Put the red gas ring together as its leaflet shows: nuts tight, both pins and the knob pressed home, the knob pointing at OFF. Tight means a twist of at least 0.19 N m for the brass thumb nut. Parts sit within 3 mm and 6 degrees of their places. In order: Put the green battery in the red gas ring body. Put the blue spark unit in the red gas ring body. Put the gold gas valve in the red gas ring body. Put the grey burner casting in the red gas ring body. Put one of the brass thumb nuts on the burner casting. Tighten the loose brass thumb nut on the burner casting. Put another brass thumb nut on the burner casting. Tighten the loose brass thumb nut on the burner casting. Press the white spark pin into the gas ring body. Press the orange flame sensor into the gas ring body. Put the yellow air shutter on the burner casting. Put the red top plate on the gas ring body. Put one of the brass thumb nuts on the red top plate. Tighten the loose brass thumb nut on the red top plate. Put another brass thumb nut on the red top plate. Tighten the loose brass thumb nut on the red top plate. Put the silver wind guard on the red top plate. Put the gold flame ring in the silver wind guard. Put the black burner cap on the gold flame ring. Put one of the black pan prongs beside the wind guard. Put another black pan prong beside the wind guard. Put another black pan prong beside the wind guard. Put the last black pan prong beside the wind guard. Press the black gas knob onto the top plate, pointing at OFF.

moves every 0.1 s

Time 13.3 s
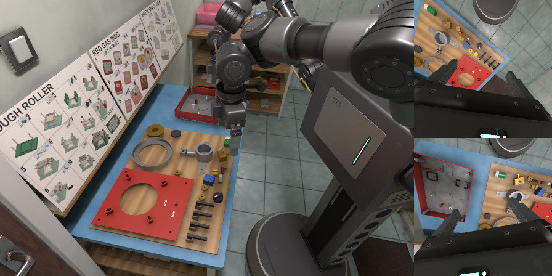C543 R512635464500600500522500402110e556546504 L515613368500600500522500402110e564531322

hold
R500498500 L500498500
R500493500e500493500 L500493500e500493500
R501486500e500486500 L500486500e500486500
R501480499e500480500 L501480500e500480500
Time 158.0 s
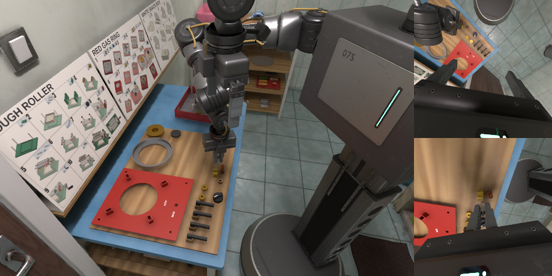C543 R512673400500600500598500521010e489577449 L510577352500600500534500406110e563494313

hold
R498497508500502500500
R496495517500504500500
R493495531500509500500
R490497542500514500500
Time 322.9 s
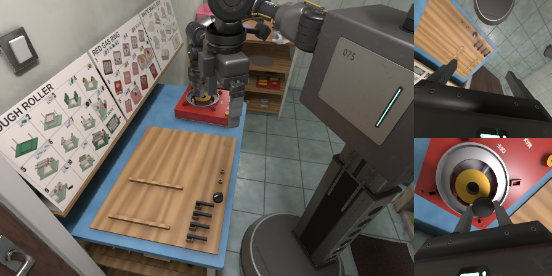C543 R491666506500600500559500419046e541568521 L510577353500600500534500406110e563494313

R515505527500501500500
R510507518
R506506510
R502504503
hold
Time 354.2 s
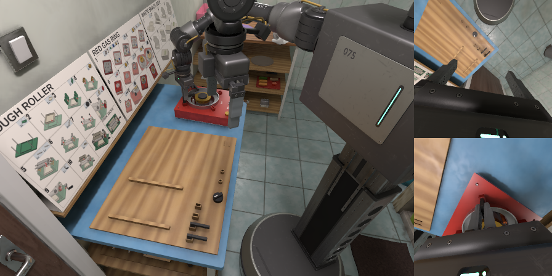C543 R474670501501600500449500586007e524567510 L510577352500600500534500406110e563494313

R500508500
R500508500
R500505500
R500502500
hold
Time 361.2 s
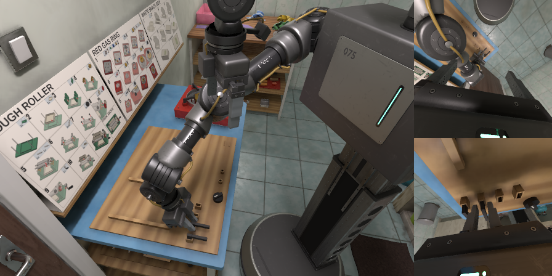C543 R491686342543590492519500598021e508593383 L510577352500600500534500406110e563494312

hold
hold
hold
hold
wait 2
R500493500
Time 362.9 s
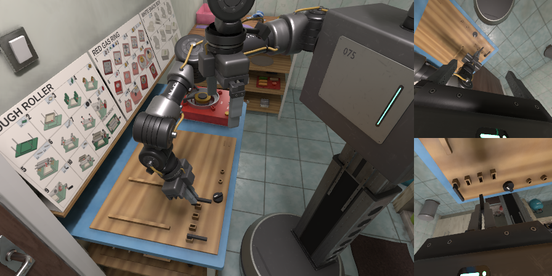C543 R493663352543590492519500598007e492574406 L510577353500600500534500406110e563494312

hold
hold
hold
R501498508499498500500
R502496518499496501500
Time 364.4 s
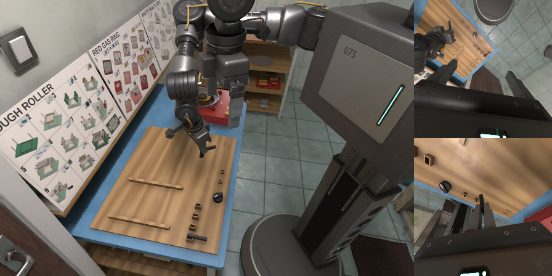C543 R499662406520598509442505582007e489562451 L510577352500600500534500406110e562494312

R506500555502467505500
R506499556504467505500
R505499556505468504500
R506499556506468503500e511495530
R506499556507468502500e512497530
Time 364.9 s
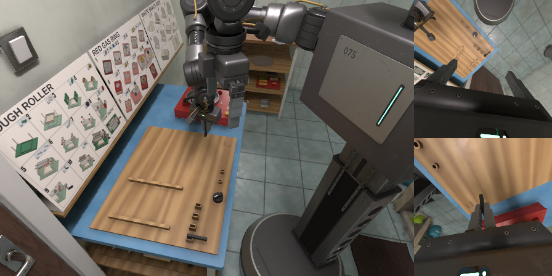C543 R501662436502597522406495534007e493559469 L509577352500600500534500406110e563494312

R506499555508469501500e513499530
R506499555508470500500e516500533
R507500555509472500500
R506499555509474500500
R506499554509476499500
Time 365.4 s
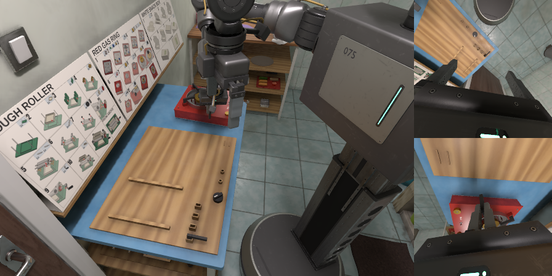C543 R504662465486593533402493480007e504560488 L510577352500600500534500406110e563494312

R506500553509480499500
R507502550508483499500
R506504541507486499500
R505505532505490499500
R502506520503495500500
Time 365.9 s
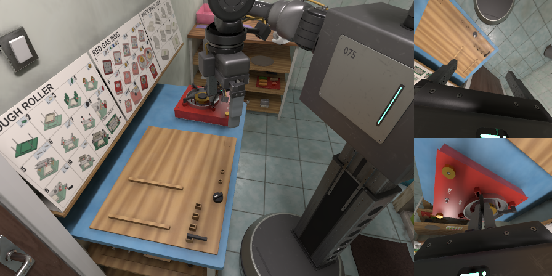C543 R507663489478589540412499452007e523564509 L510577353500600500534500406110e563494312

R501506511502498500500
R500504503501499500500
R500501500
hold
hold
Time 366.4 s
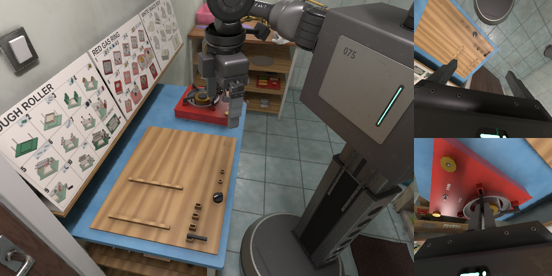C543 R507665492477588541414500450007e525566511 L509577352500600500534500406110e563494312

hold
hold
hold
hold
hold
R501503499e502507501 Le503504501
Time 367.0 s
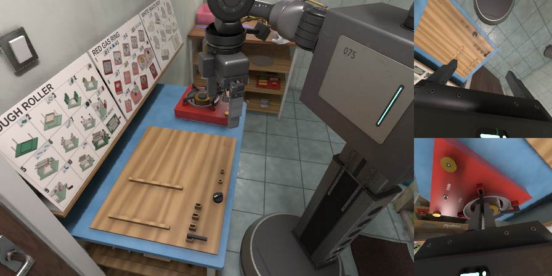C543 R507665492477588541414500450007e525566511 L510577352500600500534500406110e563494312

R501507499
R501508499
R499506499
R500506499e501507501
R500505499
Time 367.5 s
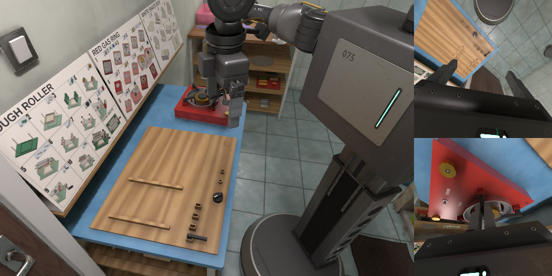C543 R508669491477588541413500450007e525569511 L510577352500600500534500406110e563495313

hold
hold
hold
hold
R500504500
R500508500
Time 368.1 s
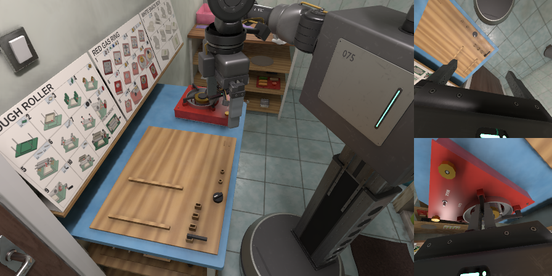C543 R508670491477588541413500450007e525570511 L510577352500600500534500406110e563495313

R500508500e501507500
R500505500
R500503500
hold
hold
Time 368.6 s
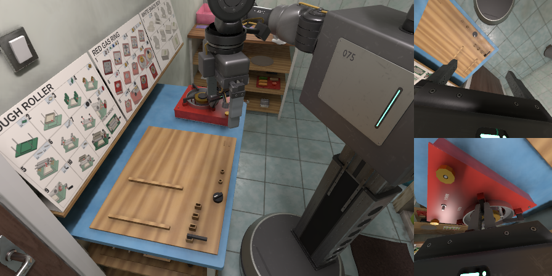C543 R508673491477588541413500450007e525572511 L510577352500600500534500406110e563495313

hold
R500500500500500500514
R500500500500500500511
hold
hold
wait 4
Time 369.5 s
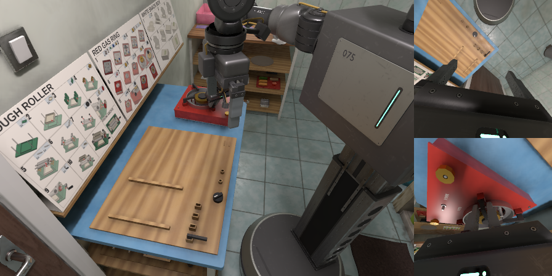C543 R507673492477588541413500450018e525572511 L510577352500600500534500406110e563495313

R500491500
R499482499
R495475496499502501500
R490474492499504502500
R483479487498505502500e487488492
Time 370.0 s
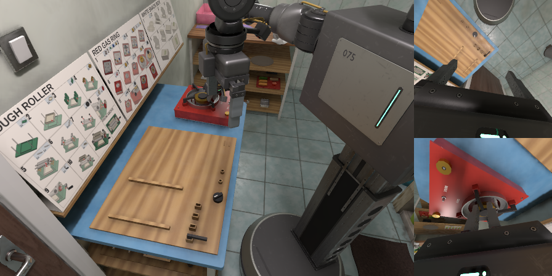C543 R505662489476589540412498453018e526569512 L510577353500600500534500406110e563495313

R476486482497506502500e479485485
R468493477497509503500
R462497471496511503500
R462500468494512503500
R463500467494513504500
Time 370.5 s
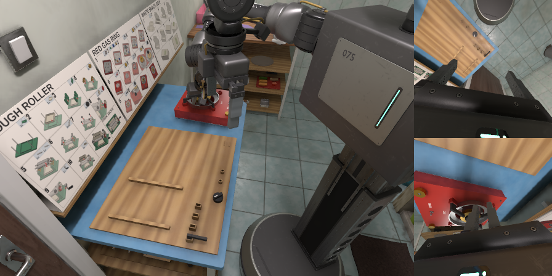C543 R487660475479591537405490471018e513564500 L509577352500600500534500406110e563495313

R466500467494514505500
R468500465494514505503e476497469
R469500462493515504500e476496466
R469500459493517504500
R471499457493518505500
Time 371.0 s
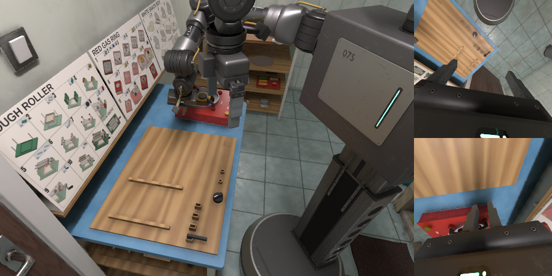C543 R470660455482593532402480501021e500562482 L510577352500600500534500406110e563495313

R474500456492518505500
R479500457493517504500e483496462
R482500457493517504500e485493462
R483499455493518504500
R486500455493519503500
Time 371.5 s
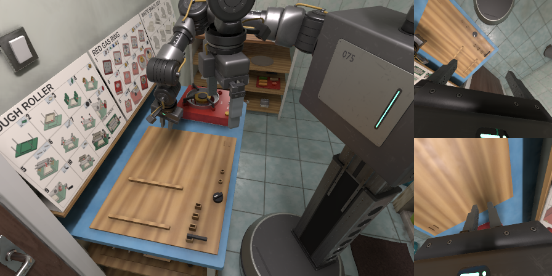C543 R459660432485596525410476536021e491562463 L510577352500600500534500406110e563495313

R489500453493519503500
R492500454494519503500
R494500451493520503500e494502461
R496500447493521503500e495498457
R498500447493521502500e497501459
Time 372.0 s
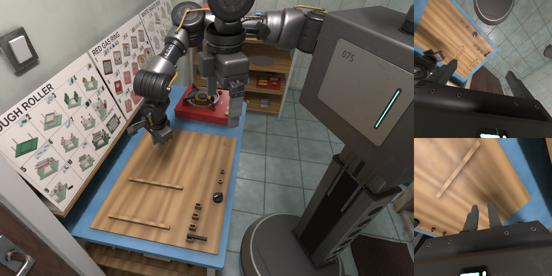C543 R456660405488598518431479569021e487563442 L510577353500600500534500406110e563495313

R500499450494519502500e499503462
R501500469496512501500e500502477
Re500499493
R500500501
hold
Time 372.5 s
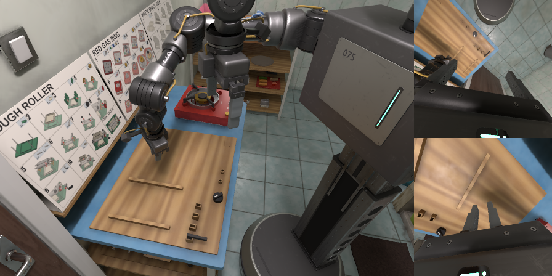C543 R456660394490598515442482579021e487564431 L510577353500600500534500406110e563494313

hold
hold
hold
R500500499
hold
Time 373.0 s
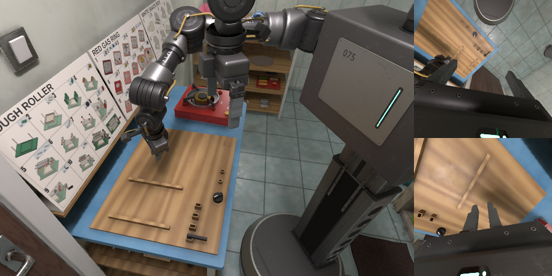C543 R456660394490598515442482579021e487564431 L510577352500600500534500406110e563495313

hold
hold
hold
hold
Re499507503
Re499511504
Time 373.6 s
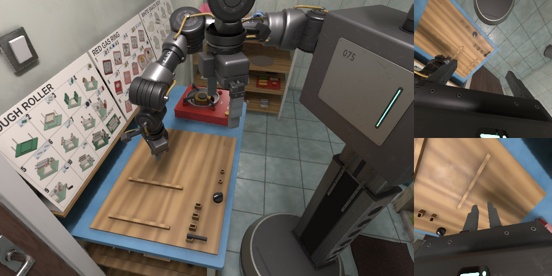C543 R456660394489598515442482579021e487565432 L510577352500600500534500406110e563495313

R501500494499503500500e500513500
R503500476497510501500e500515485
R507500458496517501500
R511500449495519501500
R513500451495518500500
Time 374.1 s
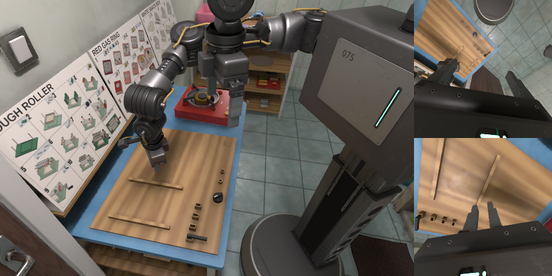C543 R458660380491599512460486590021e488571422 L509577353500600500534500406110e563495313

R516500454495518500500
R519499458496517500500
R522500462496515500500
R525500462496515500500
R529500459496515500500
